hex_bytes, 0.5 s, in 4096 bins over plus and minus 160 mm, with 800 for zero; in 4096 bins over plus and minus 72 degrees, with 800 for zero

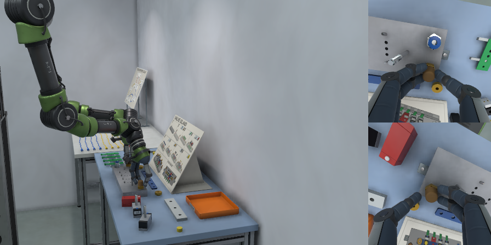R -181 590 1585, 0 100 0, -72 0 70, 28, tips 0 -24 146, 12 23 146, -12 21 146. L -280 592 1889, 0 100 -1, -36 1 93, 12, tips 0 16 145, 12 -13 145, -12 -14 146. Base. Camera 1453, 0 21 98, 100 0 0

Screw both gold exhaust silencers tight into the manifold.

7EA8158027F7805205C6A8008008008008008008008008007E27ED80A805803E55FFF800800800800800800800800800800800800
